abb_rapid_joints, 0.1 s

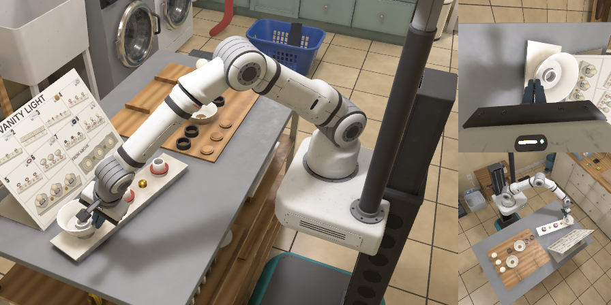R joints -49 47 84 -29 37 -20, 558 468 91, 39 0 -92, 92 1 39, 2. Torso joints 552. Base. Camera -62 1081 1015, 29 -71 -64, -92 -40 2
MoveAbsJ [-48.8,46.7,83.9,-29.2,37.4,-20.1], vmax, fine, tool0;
g_MoveTo 2.0;
Set_torso [552.1];
Set_base [0.0,0.0,0.0];

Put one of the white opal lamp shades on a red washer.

MoveAbsJ [-48.8,47.3,84.0,-29.8,36.8,-19.5], vmax, fine, tool0;
g_MoveTo 0.1;
Set_base [0.1,0.1,0.0];
